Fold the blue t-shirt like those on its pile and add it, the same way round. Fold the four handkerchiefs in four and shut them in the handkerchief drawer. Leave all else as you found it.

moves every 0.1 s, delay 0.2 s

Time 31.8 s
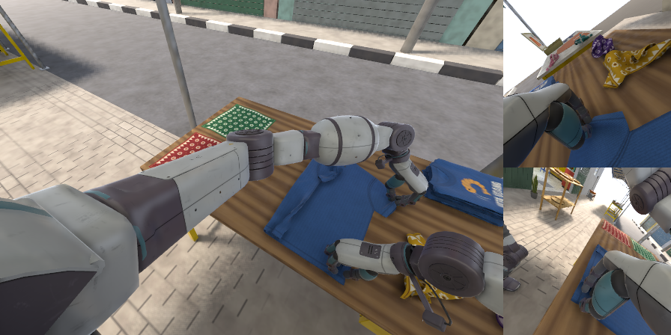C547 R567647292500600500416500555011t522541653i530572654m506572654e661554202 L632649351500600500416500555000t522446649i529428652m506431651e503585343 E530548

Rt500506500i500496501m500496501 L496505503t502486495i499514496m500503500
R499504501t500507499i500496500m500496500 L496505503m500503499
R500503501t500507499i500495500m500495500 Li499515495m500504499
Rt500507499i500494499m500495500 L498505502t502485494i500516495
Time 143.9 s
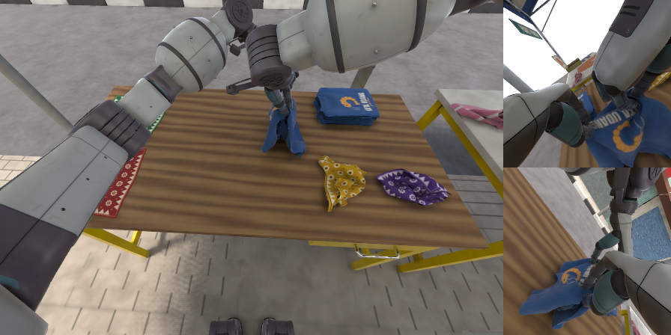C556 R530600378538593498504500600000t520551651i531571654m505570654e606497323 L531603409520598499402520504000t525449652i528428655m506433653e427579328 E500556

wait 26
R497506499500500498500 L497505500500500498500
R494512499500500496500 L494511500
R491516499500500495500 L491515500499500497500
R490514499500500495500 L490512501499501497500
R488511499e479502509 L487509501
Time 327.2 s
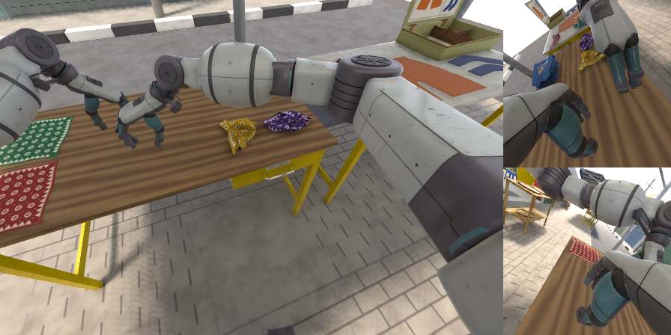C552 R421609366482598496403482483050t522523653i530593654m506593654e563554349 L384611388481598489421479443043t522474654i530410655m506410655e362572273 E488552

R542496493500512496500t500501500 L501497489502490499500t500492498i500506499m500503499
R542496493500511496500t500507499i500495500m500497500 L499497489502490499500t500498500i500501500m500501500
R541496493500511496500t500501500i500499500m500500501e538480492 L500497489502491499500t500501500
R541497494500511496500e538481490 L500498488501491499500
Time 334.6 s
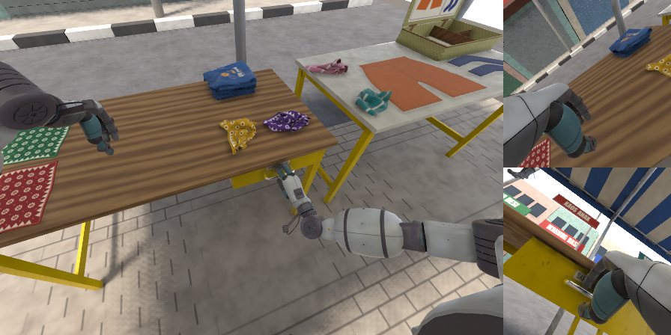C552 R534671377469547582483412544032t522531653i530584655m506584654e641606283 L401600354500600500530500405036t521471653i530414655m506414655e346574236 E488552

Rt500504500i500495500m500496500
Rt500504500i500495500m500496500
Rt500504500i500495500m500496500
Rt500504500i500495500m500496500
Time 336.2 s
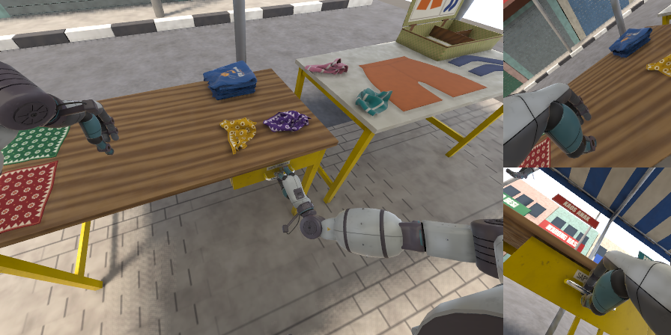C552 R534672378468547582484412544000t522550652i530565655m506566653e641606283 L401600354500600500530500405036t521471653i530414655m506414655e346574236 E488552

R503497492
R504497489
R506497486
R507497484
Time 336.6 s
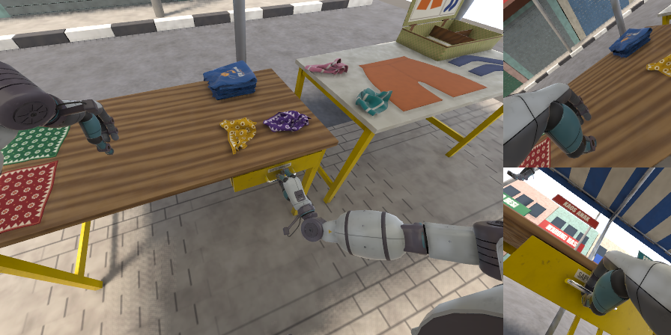C552 R535672375468547582484412544000t521550652i527564654m506562652e642606282 L401600354500600500530500405036t521471653i530414655m506414655e346574236 E488552

R507497484
R507497484
R507498484
R507497484
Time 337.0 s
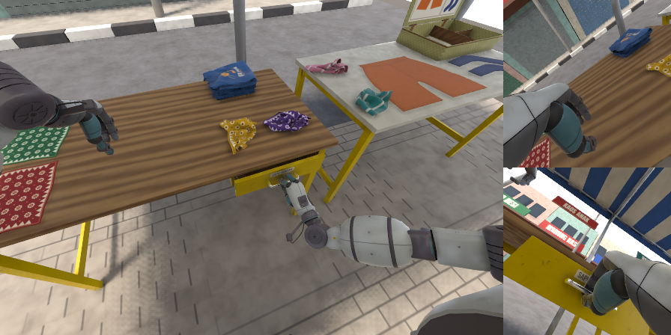C552 R537672369468547582484412544000t520550652i527564654m506562652e644605279 L401600354500600500530500405036t521471653i530414655m506414655e346574235 E488552

R507497484
R507497484
R507497484
R507497484
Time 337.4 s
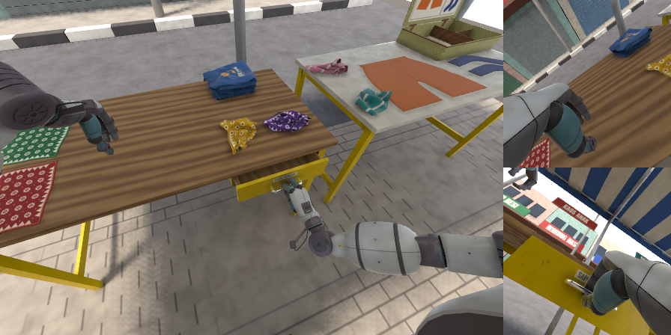C552 R539672363468547582484412544000t520550652i527564654m506562652e647603276 L401600354500600500530500405036t521471653i530414655m506414655e346574235 E488552

R507497483
R507497483
R507497484
R507497484
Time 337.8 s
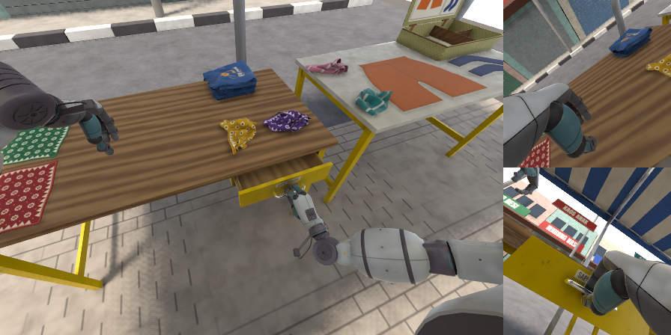C552 R542672356468547582484412544000t520550652i527564654m506562652e650602273 L401600354500600500530500405036t521471653i530414655m506414655e346574235 E488552

R507497484
R507497483
R507497483
R507497483
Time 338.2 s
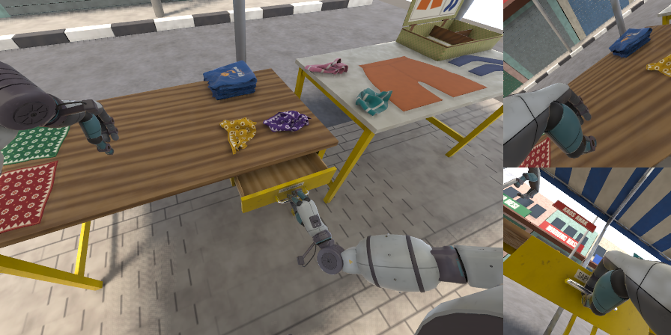C552 R544672350468547582484412544000t520550652i527563654m506562652e652600270 L401600354500600500530500405036t521471653i530414655m506414655e346574235 E488552

R507497484
R507497484
R507497484
R507497485
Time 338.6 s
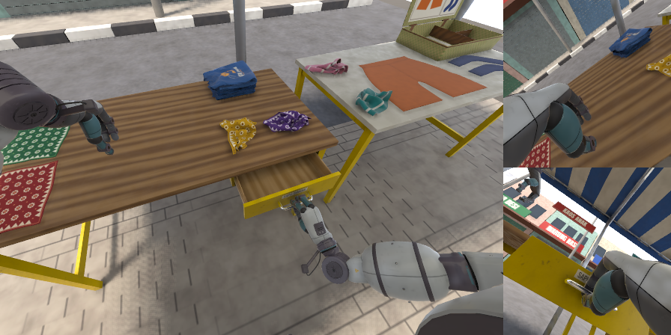C552 R547672344468547582484412544000t521550652i527563654m506562652e654599267 L401600354500600500530500405036t521471653i530414655m506414655e346574235 E488552

R506497488
R504497492
hold
hold
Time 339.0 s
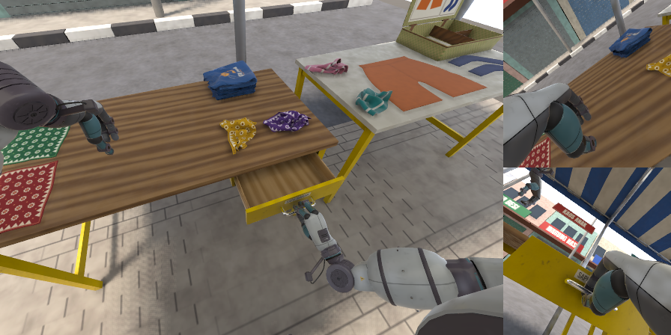C552 R549672338468547582484412544000t521550652i527563654m506562652e656598265 L401600354500600500530500405036t521471653i530414655m506414655e346574236 E488552

hold
R501497499
R502497497
R503497494
R503497493
R503497493
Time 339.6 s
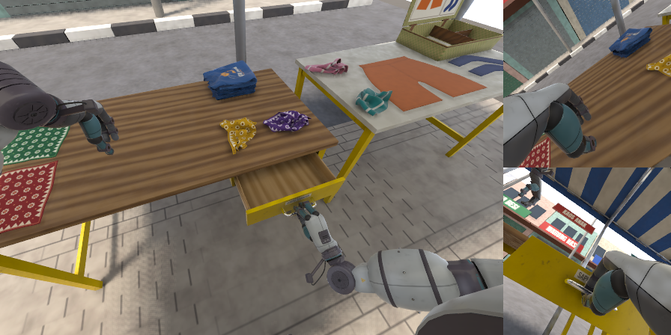C552 R549672337468547582484412544000t521550652i527563654m506562652e656598265 L401600354500600500530500405036t521471653i530414655m506414655e346574235 E488552

R503497494
R503498494
R503498494
R503498493
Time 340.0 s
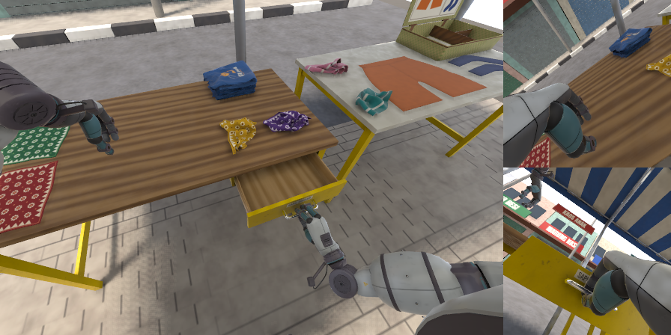C552 R550672335468547582484412544000t521550652i527563654m506562652e657597264 L401600354500600500530500405036t521471653i530414655m506414655e346574235 E488552

R503498493
R503498493
R503498493
R503498493
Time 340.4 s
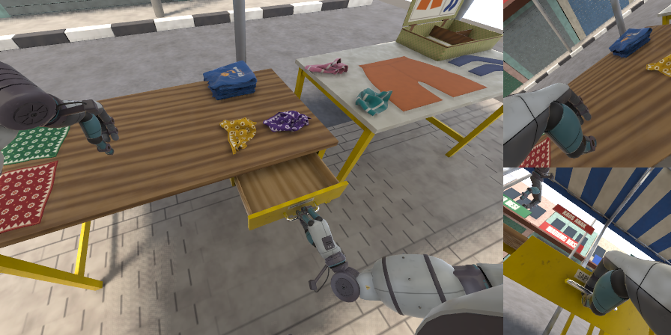C552 R551672333468547582484412544000t520550652i527563654m506562652e657597263 L401600354500600500530500405036t521471653i530414655m506414655e346574236 E488552

R503498493
R503498494
R503498494
R503498493
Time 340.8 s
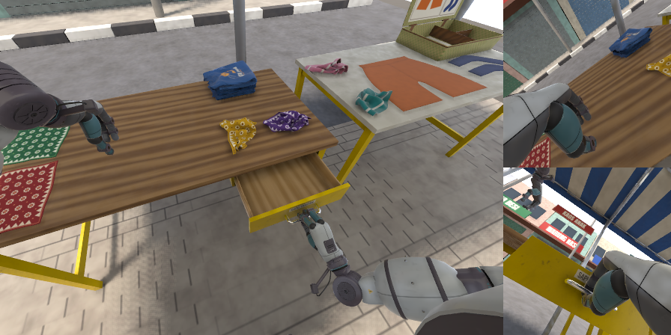C552 R552672330468547582484412544000t520550652i527563654m506562652e658596262 L401600354500600500530500405036t521471653i530414655m506414655e346574236 E488552

R503498493
R503498493
R503498493
R503498493
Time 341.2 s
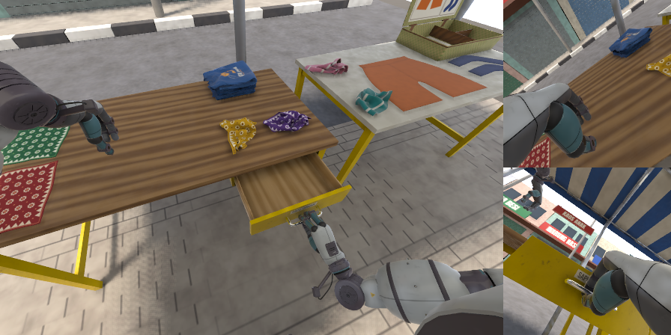C552 R552672328468547582484412544000t520550652i527563654m506562652e658595261 L401600354500600500530500405036t521471653i530414655m506414655e346574236 E488552

R503498493
R503498493
R503498493
R503498493
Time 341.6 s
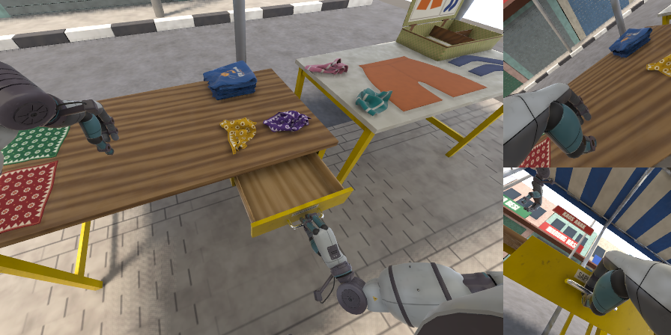C552 R553672326468547582484412544000t520550652i527563654m506562652e659595260 L401600354500600500530500405036t521471653i530414655m506414655e346574236 E488552

R503498493
R503498493
R503498493
R503498493
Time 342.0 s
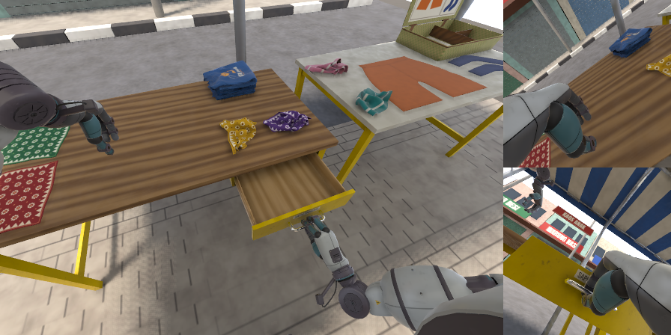C552 R554672323468547582484412544000t520550652i527563654m506562652e659594259 L401600354500600500530500405036t521471653i530414655m506414655e346574236 E488552

R503498493
R503498493
R503498493
R503499493
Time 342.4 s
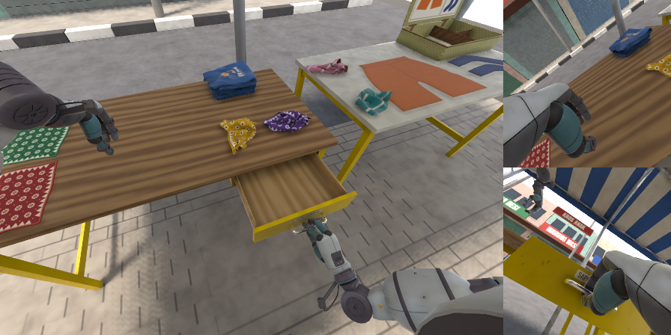C552 R555672321468547582484412544000t520550652i527563654m506562652e660594259 L401600354500600500530500405036t521471653i530414655m506414655e346574236 E488552

R503499494
R503498493
R503498493
R503499493
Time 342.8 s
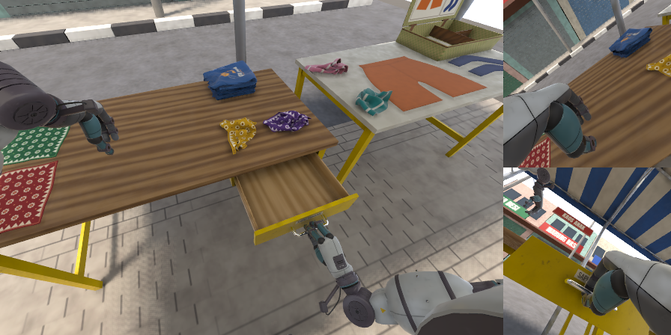C552 R556672319468547582484412544000t520550652i527563654m506562652e660594258 L401600354500600500530500405036t521471653i530414655m506414655e346574236 E488552

R503499493
R503499493
R503499493
R502499494
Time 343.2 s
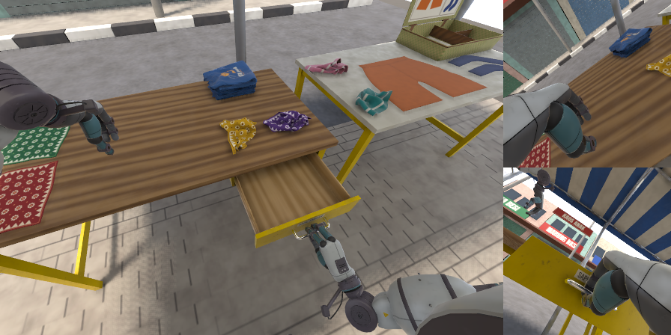C552 R557672316468547582484412544000t520550652i527564654m506562652e661593257 L401600354500600500530500405036t521471653i530414655m506414655e346574236 E488552

R502499494
R502499494
hold
hold
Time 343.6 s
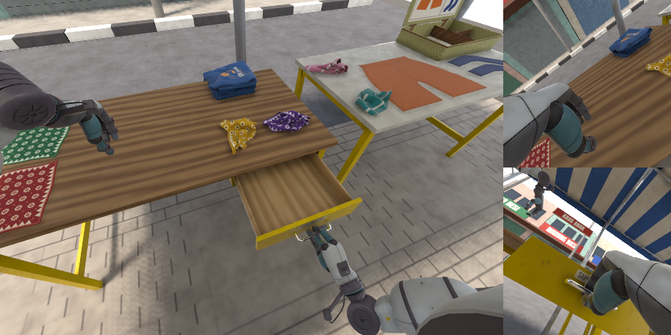C552 R558672314468547582484412544000t520550652i527564654m506562652e661593256 L401600354500600500530500405036t521471653i530414655m506414655e346574236 E488552

hold
Rt503515495i502488495 Lt500498500i500503500m500503500
Rt501504499i501497499m500499500 Lt500499500i500501500m500501500
Rt500499500i499500500m500501500 Lt500494499i500504499m500502499
Ri498501500 Lt500499500i500501500m500501500
Rt500500499m500502500 Lt500499500i500502500m500501500
R501499499t500500499i500501500 Lt500495499i500504499m500503499
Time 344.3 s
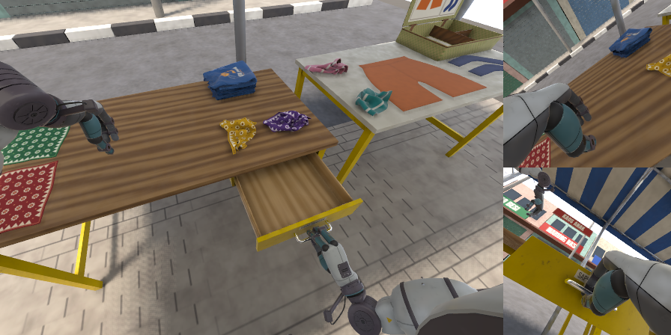C552 R558672314468547582484412544000t520548652i527565655m506563652e662592256 L401600354500600500530500405031t521467653i530417654m506416654e346574236 E488552

Rt500497500i500504500m500504500 Lt500500501i500499500m500501500
Rt501491500i501509499m500510500 Li500498500m500499500
Rt501486501i502517501m500516501 Lm500499501
Rt501486501i502515500m500516502 Lt500501500
Rt501492501i502509500m500510502
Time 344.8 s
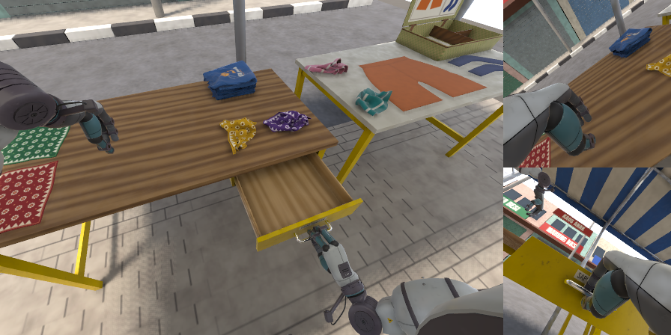C552 R558672314468547582484412544004t520544652i527569654m506568652e662592256 L401600354500600500530500405029t521466653i530418654m506418654e346574236 E488552

Rt500498500
Rt500501500
hold
hold
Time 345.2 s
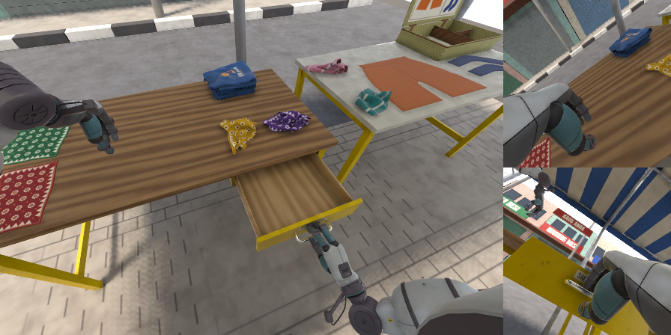C552 R558672313468547582484412544030t521533653i529583654m506583654e662592256 L401600354500600500530500405030t521467653i530417654m506417655e346574236 E488552

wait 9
R500499498
R503496492
R505493487
R506491484
R506488487
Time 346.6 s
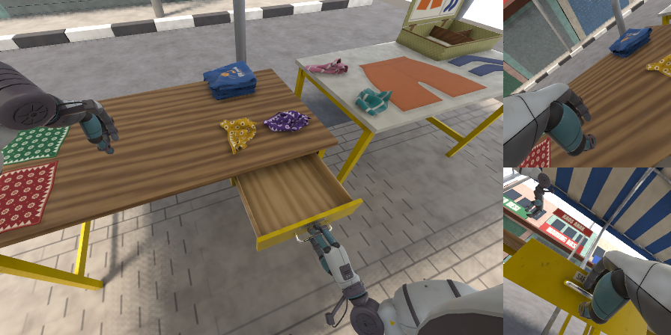C552 R559671311468547582483412544030t521533653i529583654m506583654e662591256 L401600354500600500530500405030t521467653i530417654m506417655e346574236 E488552

R504479495
R502470504499501499500
R501465507
R501465507499500499500
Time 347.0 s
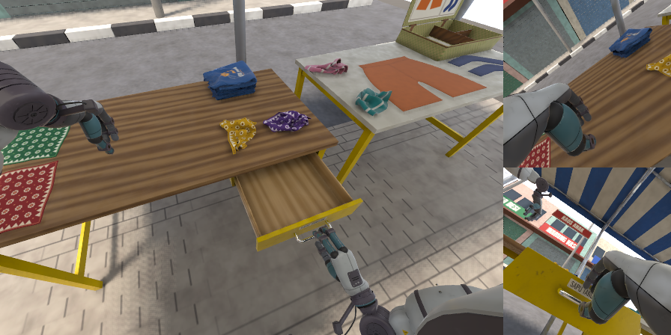C552 R561664308468547582484412544030t521533653i529583654m506583654e665586255 L401600354500600500530500405030t521467653i530417654m506417655e345574236 E488552

R501465507499500499500
R501468512498500499500
R498477526497498499500
R496484540496497499500
